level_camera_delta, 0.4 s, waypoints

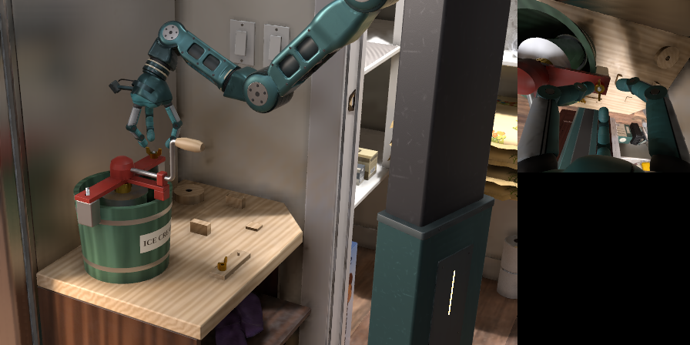R -234 678 1784, -1 100 1, 72 0 70, 47, tips 0 -25 149, 26 15 153, -34 20 152. Base. Camera 941, 1 39 92, 100 -2 0

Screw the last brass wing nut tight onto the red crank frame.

R550480520510492521499t500494503i501500500m506496500 B500500500
